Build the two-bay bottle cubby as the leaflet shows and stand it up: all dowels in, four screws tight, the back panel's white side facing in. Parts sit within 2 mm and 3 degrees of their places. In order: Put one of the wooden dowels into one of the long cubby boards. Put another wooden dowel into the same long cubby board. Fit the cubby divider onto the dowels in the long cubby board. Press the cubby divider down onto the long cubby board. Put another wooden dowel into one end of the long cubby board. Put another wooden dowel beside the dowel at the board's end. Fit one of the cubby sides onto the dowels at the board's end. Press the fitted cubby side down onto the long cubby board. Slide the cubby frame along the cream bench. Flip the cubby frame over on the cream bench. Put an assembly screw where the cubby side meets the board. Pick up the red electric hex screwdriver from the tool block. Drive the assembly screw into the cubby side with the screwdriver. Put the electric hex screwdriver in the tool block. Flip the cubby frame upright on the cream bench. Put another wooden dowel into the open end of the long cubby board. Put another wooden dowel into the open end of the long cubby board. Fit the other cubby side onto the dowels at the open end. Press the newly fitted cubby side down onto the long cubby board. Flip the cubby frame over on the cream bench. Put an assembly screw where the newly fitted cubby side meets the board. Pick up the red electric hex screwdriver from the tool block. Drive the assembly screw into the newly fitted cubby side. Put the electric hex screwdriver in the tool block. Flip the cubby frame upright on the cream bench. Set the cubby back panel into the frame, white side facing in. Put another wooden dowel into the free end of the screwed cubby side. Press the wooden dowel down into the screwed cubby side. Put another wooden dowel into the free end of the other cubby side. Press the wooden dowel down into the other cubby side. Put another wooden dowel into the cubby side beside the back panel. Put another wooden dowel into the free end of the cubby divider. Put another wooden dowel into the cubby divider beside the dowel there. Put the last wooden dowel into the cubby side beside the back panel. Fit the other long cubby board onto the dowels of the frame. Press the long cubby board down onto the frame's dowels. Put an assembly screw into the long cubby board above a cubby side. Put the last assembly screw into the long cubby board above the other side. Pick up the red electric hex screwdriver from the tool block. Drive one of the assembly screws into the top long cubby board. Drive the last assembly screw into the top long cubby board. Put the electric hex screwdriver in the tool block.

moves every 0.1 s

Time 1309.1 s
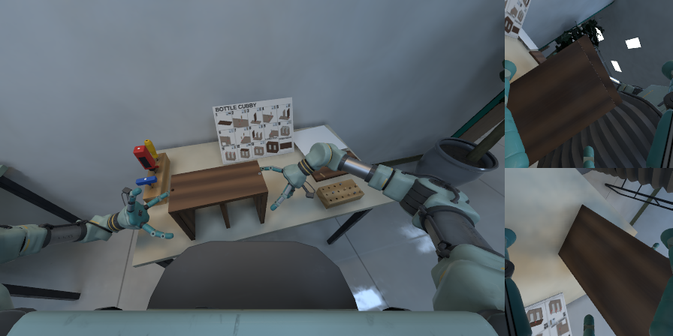C549 R522639345431570484432429484142t500399634i587550634m412551634e608586302 L428622322594473521474404492142t500601634i588449634m413449634e366578272 E500549

L479463482510506503500
L484462480513508504500
L490462479516510504500
L495463478518511504500
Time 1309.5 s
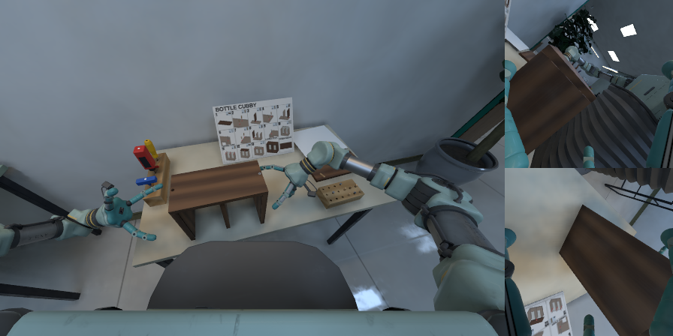C549 R522639346431570483432429484142t500399634i587550634m412551634e608586302 L422611316596474511476404482142t500601634i588449634m413449634e361570266 E500549

L499466477520512504500
L501469477521513505500
L502472478522513504500
L503475479522513504500
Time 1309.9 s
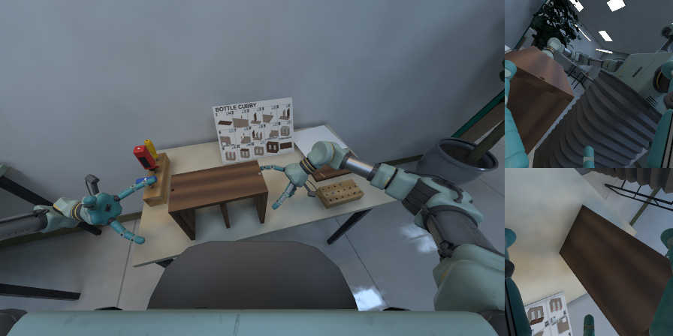C549 R522639346431570483432429484142t500399634i587550634m412551634e608586302 L421601309597478493477409465142t500601634i588449634m413449634e359565262 E500549

L504478480522512503500
L504480481521512503500
L504482481521512503500
L504483482522513503500
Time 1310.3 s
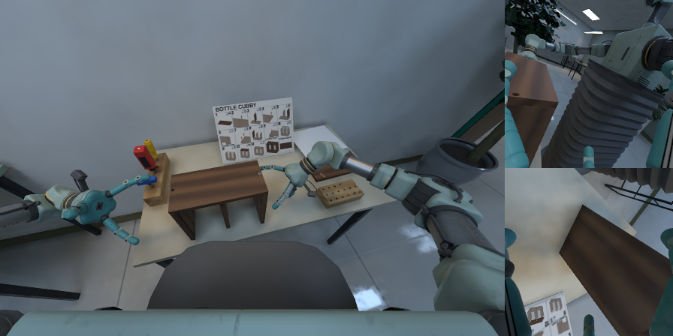C549 R522639346431570483432429484142t500399634i587550634m412551634e608586302 L422595303596485476474419447142t500601634i588449634m413449634e358561260 E500549

L504485483522513503500
L504487484522513502500
L503489485522513502500
L503490486522513501500
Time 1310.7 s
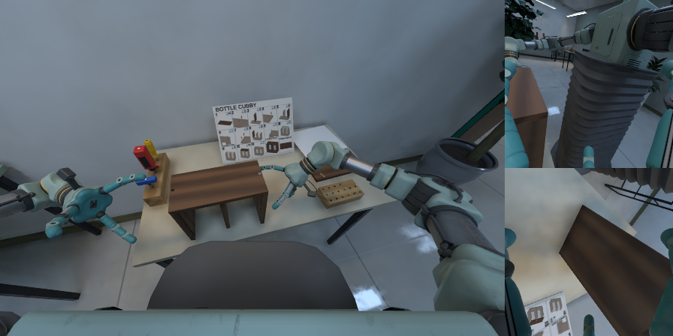C549 R522639346431570483432429484142t500399634i587550634m412551634e608586302 L423591297592495461468433433142t500601634i588449634m413449634e358559259 E500549

L502491487522513501500
L501493488522513501500
L501494489522513501500
L500495490522513501500
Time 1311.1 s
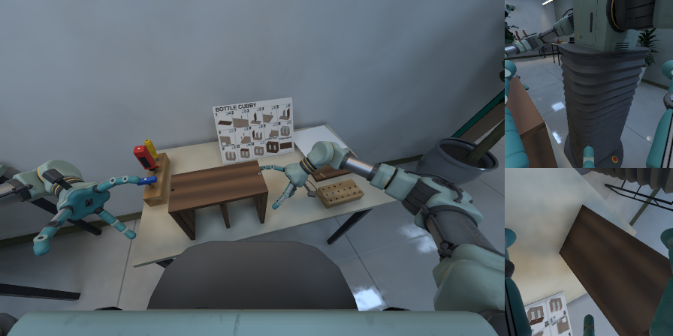C549 R522639346431570483432429484142t500399634i587550634m412551634e608586302 L423590293586507449459450424142t500601634i588449634m413449634e358558260 E500549

L500496492521513500500
L500497493521513500500e501494508
L499497494521514500500
L499498495522514500500
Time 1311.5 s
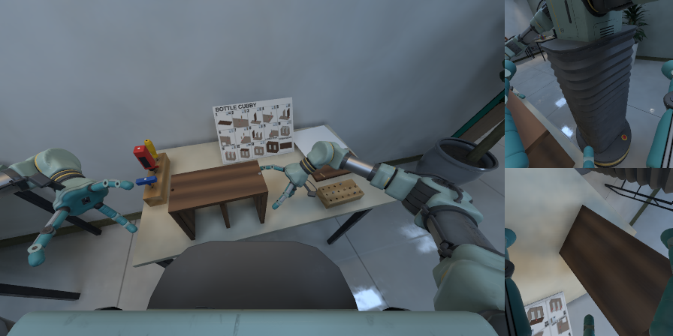C549 R522639346431570483432429484142t500399634i587550634m412551634e608586302 L422589291578520440448468421142t500601634i588449634m413449634e358556261 E500549

L498498497521514500500
L498499498521514500500
L498500500521515500500
L498500501521515500500
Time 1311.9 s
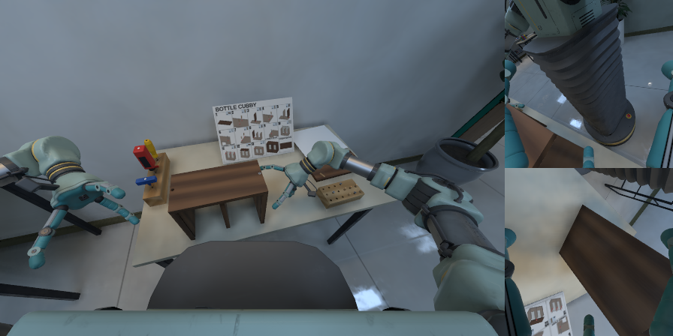C549 R522638346431570483432429484142t500399634i587550634m412551634e608586302 L421589290568534435435486425142t500601634i588449634m413449634e358554263 E500549

L497501503521515500500
L497501504520515500500
L497501505520515500500
L497501506519515500500
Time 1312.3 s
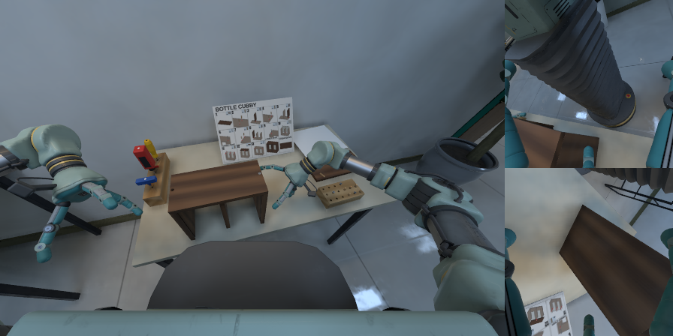C549 R522638346431570483432429484142t500399634i587550634m412551634e608586302 L419591292557548434424502435142t500601634i588449634m413449634e359553265 E500549

L498500505514511500500
hold
L500499500
hold
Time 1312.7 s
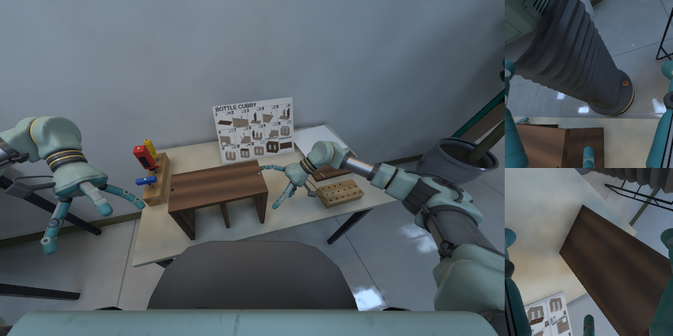C549 R522638346431570483432429484142t500399634i587550634m412551634e608586302 L418591293551556435418510443142t500601634i588449634m413449634e359552267 E500549

L501499499501500500500
hold
hold
L500499502506505500500
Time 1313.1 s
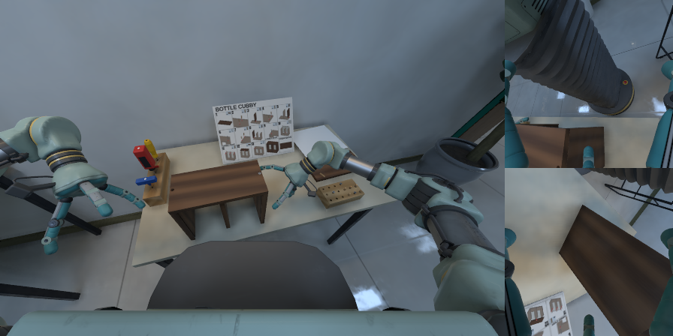C549 R522638346431570483432429484142t500399634i587550634m412551634e608586302 L418591293551557436418510444142t500601634i588449634m413449634e359552267 E500549

L498500506512510500500
L497501510517514500500
L497501512519515501500
L497501514520516501500
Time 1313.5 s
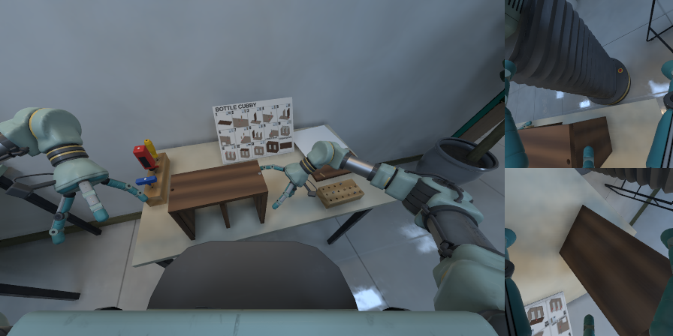C549 R522638346431570483432429484142t500399634i587550634m412551634e608586302 L417592296543567440411519458142t500601634i588449634m413449634e360551268 E500549

L497500515520517501500
L497500516519517501500
L497499517519517501500
L497499518519517501500
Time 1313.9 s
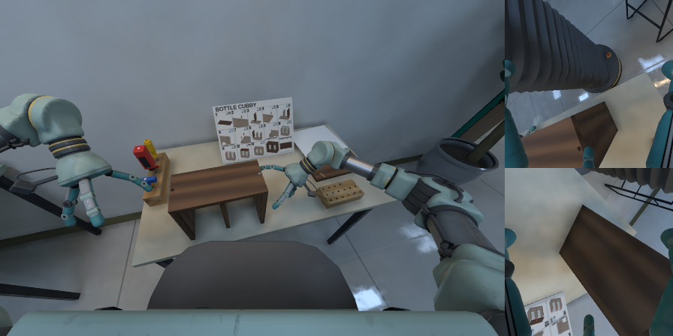C549 R522638346431570483432429484142t500399634i587550634m412551634e608586302 L415593302532579448405525480142t500601634i588449634m413449634e361549271 E500549

L497498520519517502500
L498498521519517502500
L498497522518517503500
L499497523518517503500e505490511
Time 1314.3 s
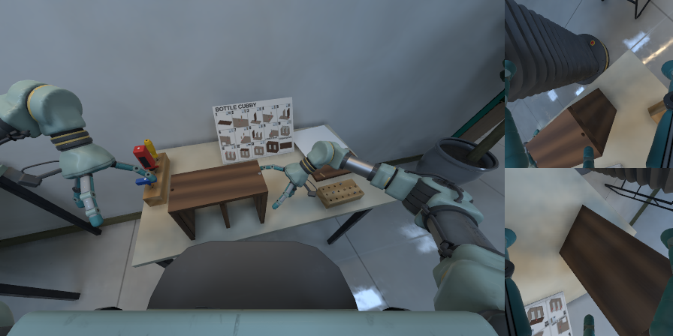C549 R522638346431570483432429484142t500399634i587550634m412551634e608586302 L414593309522589460403525503142t500601634i588449634m413449634e362547274 E500549

L499496524519518503500e505488510
L500495524518518503500e505489510
L500494524518518503500
L501493525518517504500
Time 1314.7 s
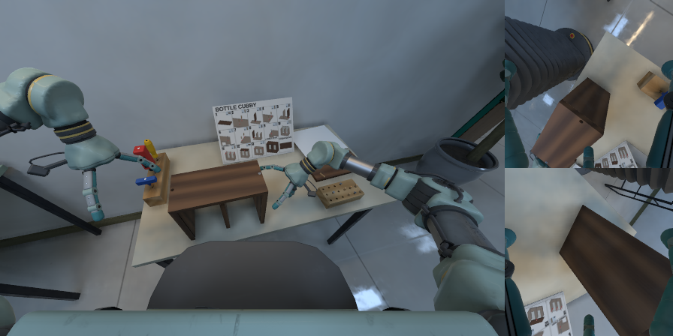C549 R522639346431570483432429484142t500399634i587550634m412551634e608586302 L413592318513596475405519526142t500601634i588449634m413449634e363544276 E500549

L501493527518518504500
L502492527518517505500
L502492527518517505500
L503490527518517506500
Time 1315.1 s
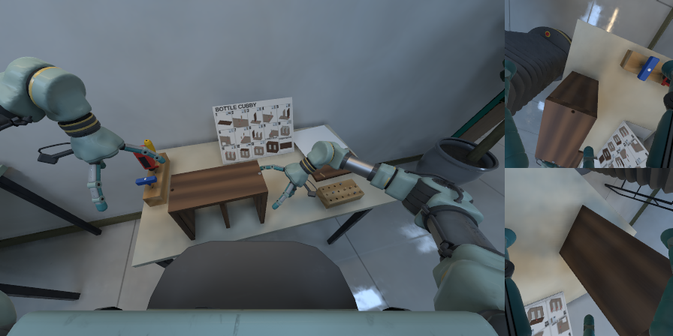C549 R522639345431570483432429484142t500399634i587550634m412551634e608586302 L413591327505600492412508546142t500601634i588449634m413449634e364542279 E500549

L504490528518518506500
L505489528517518506500
L505489528517517507500
L506489528517517507500
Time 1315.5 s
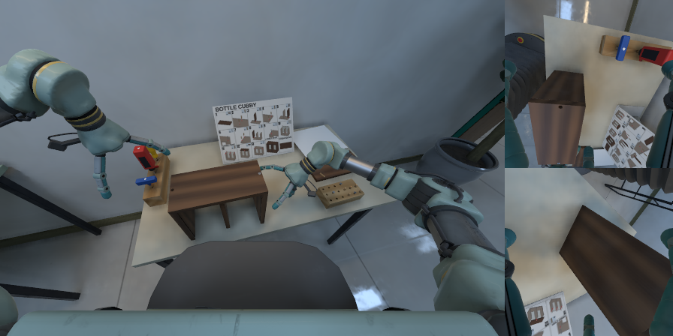C549 R522639345431570483432429484142t500399634i587550634m412551634e608586302 L414588337498599511422492562142t500601634i588449634m413449634e366540281 E500549

L506489528518517508500
L507489527517517508500
L508489526517516508500
L509490525517516508500
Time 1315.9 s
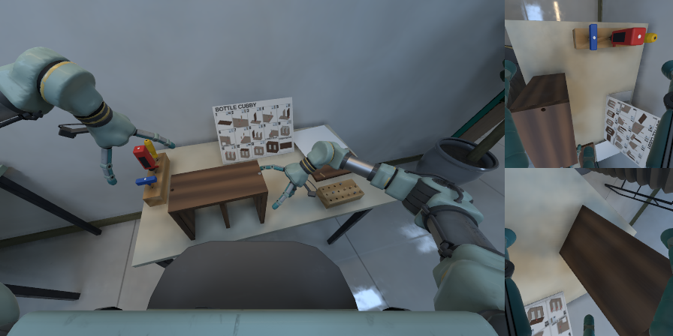C549 R522639345431570483432429484142t500399634i587550634m412551634e608586302 L416585346494595530436474572142t500601634i588449634m413449634e367539283 E500549

L510492524517516509500
R500499499 L510495524517516509500
L510499523516515510500
L510507522516514510500
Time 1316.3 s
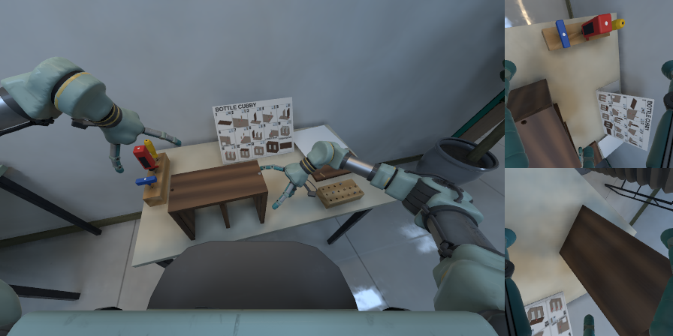C549 R522639346431570483432429484142t500399634i587550634m412551634e608586302 L419583355491588547452455575142t500601634i588449634m413449634e368539285 E500549

L510516520515513509500
L509526515512510507500
L507530510509507505500
L505524504505504503500
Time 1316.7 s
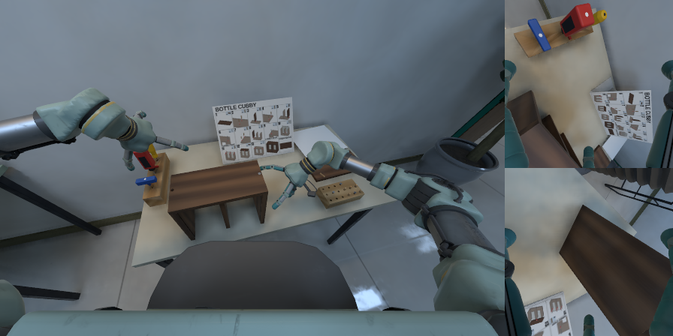C549 R522639345431570483432429484142t500399634i587550634m412551634e608586302 L422591360491580559464442573142t500601634i588449634m413449634e369544286 E500549

hold
hold
hold
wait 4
R500498499
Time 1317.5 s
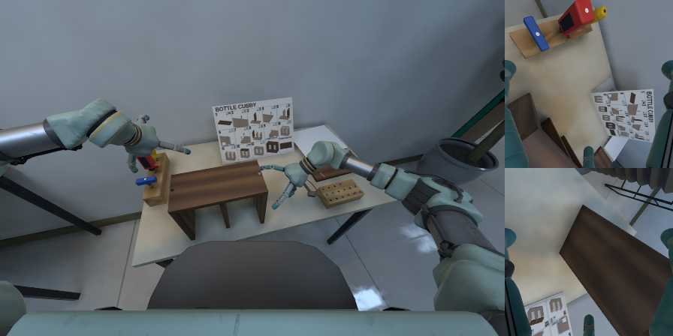C549 R522639346431570483432429484142t500399634i587550634m412551634e608586302 L422594360491579560466441573142t500601634i588449634m413449634e369546287 E500549

hold
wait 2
Le500510502
R500499499 Le501516503
Re498501501 L500499499e502523503
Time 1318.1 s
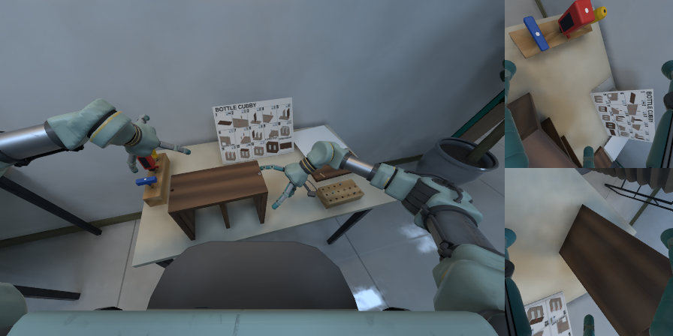C549 R522639346431570483432429484142t500399634i587550634m412551634e608586302 L422594360491579560466441573142t500601634i588449634m413449634e369548287 E500549

Le501525502
Le504527504
Le503527503
Le505527504
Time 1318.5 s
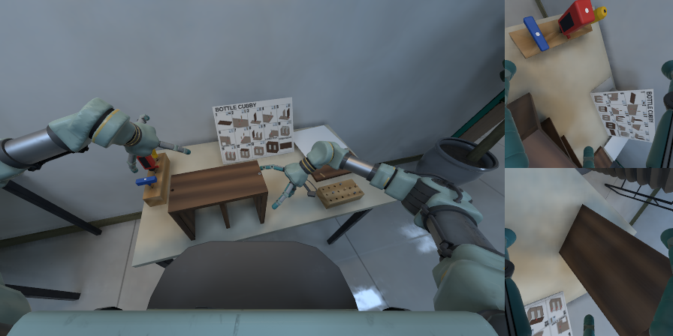C549 R522639346431570483432429484142t500399634i587550634m412551634e608586302 L422594361491579560466441573142t500601634i588449634m413449634e369556287 E500549

Le506528504
Le506525504
hold
hold
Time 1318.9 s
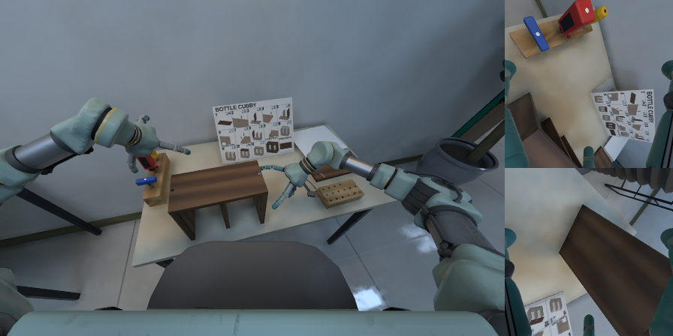C549 R522639346431570483432429484142t500399634i587550634m412551634e608586302 L422594361491580560466441573142t500601634i588449634m413449634e370563288 E500549

hold
hold
hold
R500486499
R500472499
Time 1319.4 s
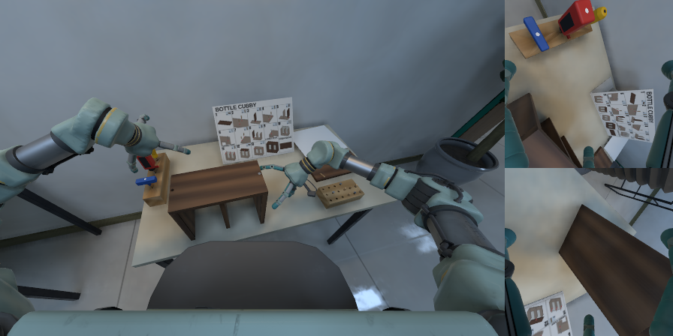C549 R522637345431570483432429484142t500399634i587550634m412551634e608586302 L422594361491579560466441573142t500601634i588449634m413449634e370564288 E500549

R501453498
R502441494
R505436484
R509438471
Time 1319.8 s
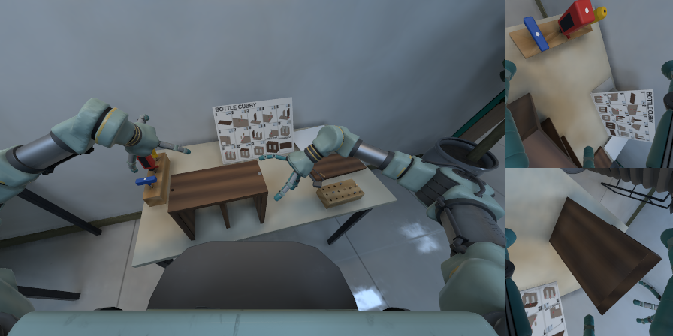C549 R523620343431570484432429484142t500399634i587550634m412551634e612578303 L422594361491579560466441573142t500601634i588449634m413449634e370564288 E500549

R514449457
R517461445
R519471438
R520477434
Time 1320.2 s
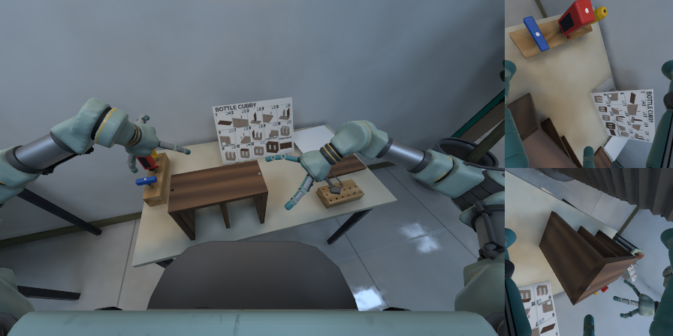C549 R527608327431571484431429484142t500399634i587550634m412551634e622572295 L422594361491579560466441573142t500601634i588449634m413449634e370564288 E500549

R520480433
R520482435
R517485443
R514488454
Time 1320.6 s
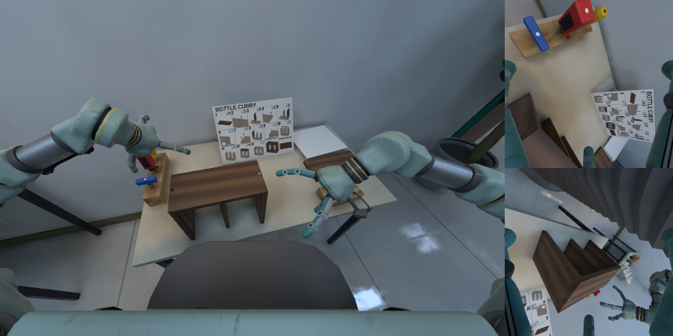C549 R533602308431570484431429484142t500399634i587550634m412551634e632568282 L422594361491579560466441573142t500601634i588449634m413449634e370564288 E500549

R508492470
hold
hold
hold
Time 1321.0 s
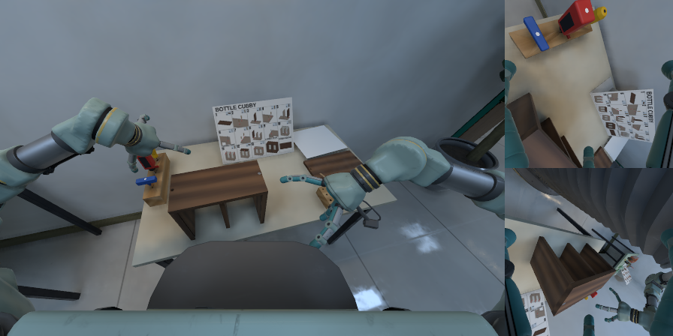C549 R535601303431570484432429484142t500399634i587550634m412551634e635566277 L422594361491579560466441573142t500601634i588449634m413449634e370564288 E500549

hold
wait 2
Rt500503502i498499502m503498502
Rt500509507i493496507m508495507
Rt500515510i487493510m513492510
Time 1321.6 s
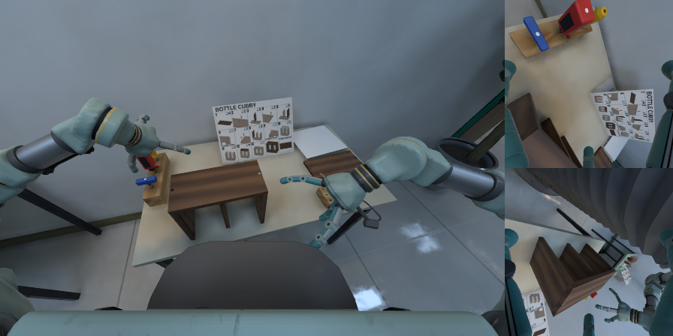C549 R535601303431570483432429484142t500402636i586549636m415549636e635566276 L422594361491579560466441573142t500601634i588449634m413449634e370564288 E500549

Rt500516510i486492510m514492510
Ri489494507m510494507
hold
hold
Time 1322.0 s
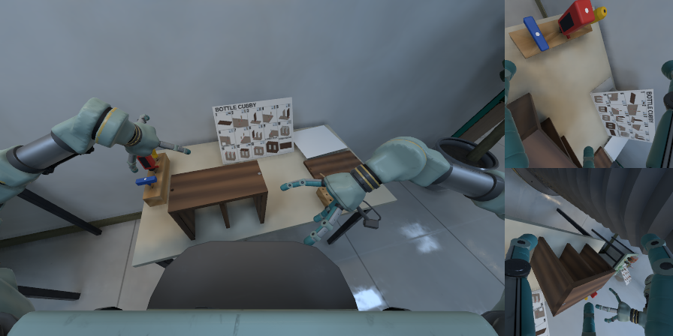C549 R535601303431570483432429484142t500417646i572542646m428542646e635566276 L422594361491579560466441573142t500601634i588449634m413449634e370564288 E500549

hold
B500500501
B500501511
B499502528
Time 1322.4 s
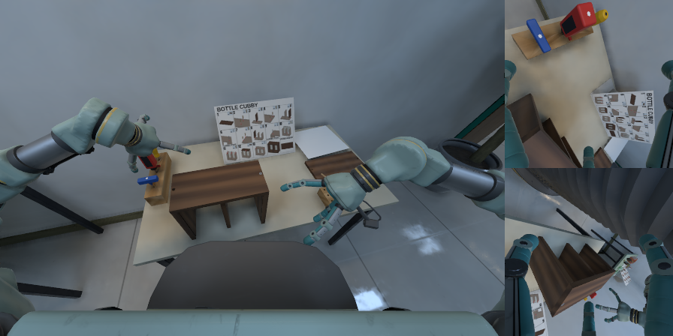C549 R534601303431570483432429484142t500418646i571541646m429541646e636566275 L422594361490579560466441573142t500601634i588449634m413449634e371564290 E500549

L499499499 B499503546
B499504557
B498504561
B498504556
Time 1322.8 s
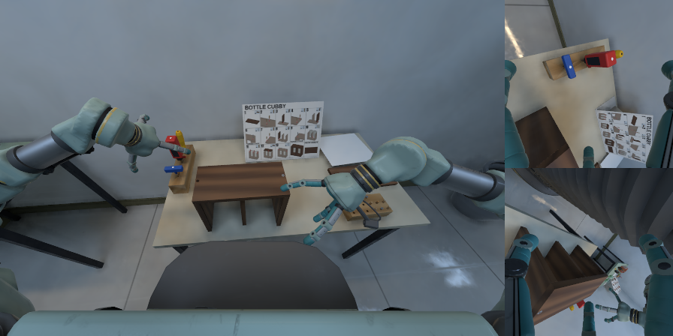C549 R535601302431570483432429484142t500418646i571541646m429541646e637566273 L422594361491580560466441573142t500601634i588449634m413449634e372564291 E500549

B499503542
B500501523
hold
hold
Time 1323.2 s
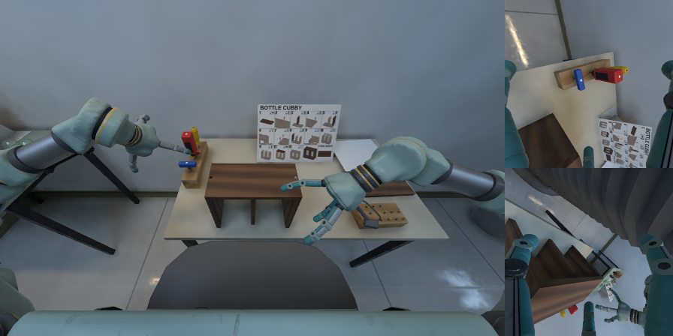C549 R535601303431570483432429484142t500418646i571541646m429541646e636566277 L422594361491579560466441573142t500601634i588449634m413449634e371564288 E500549

hold
hold
hold
hold
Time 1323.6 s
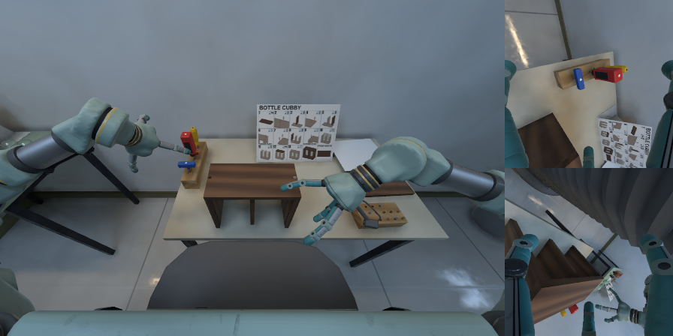C549 R535601303431570483432429484142t500418646i571541646m429541646e636566276 L422594361491579560466441573142t500601634i588449634m413449634e370564288 E500549

hold
R501499499
hold
hold
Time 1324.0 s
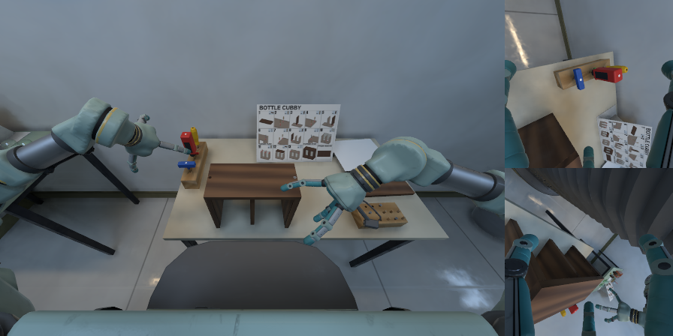C549 R535601303431570483432429484142t500418646i571541646m429541646e635566276 L422594361491579560466441573142t500601634i588449634m413449634e370564288 E500549

hold
R509492501500500497500t500502500i498499500m502499500
R519486504501501495500t500510500i491495500m510495500
R529483508501502492500t500512500i490494500m511494500
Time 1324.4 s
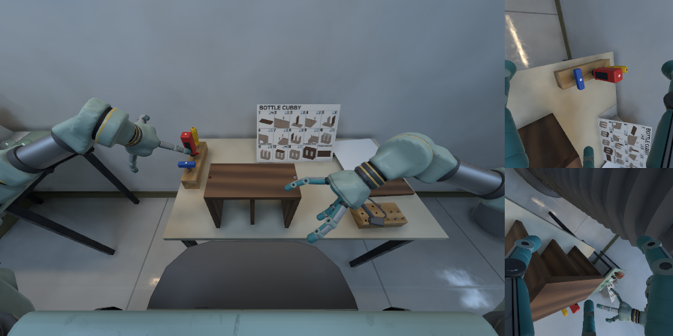C549 R538599303433572484429431484135t500424647i565538647m435538647e636565276 L422594361491579560466441573142t500601634i588449634m413449634e370564288 E500549

R534487509501502491500t500511500i490494500m510494500
R537493511501502490500t500508500i490494500m510494500
R538498511501501490500t500506500i490494500m510494500
R539503512501502490500t500505500i490494500m510494500
